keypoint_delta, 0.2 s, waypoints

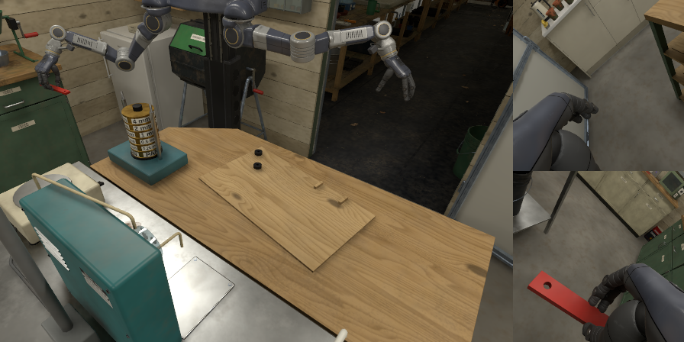R -934 631 1451, 0 100 -1, -46 -1 -89, 20, tips 17 28 124, 24 63 125, 7 63 125, -10 43 56, -22 42 50. L 549 524 1208, 0 100 0, -75 0 66, 96, tips 15 12 123, 21 -106 124, 4 -106 125, -13 -107 122, -28 -104 102. Base. Camera 1593, 1 61 79, 100 -2 0

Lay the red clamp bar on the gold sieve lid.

R502405432499499483501499516t503528490i498485495m499486493r500499500l500500500 L501500500 B500500500
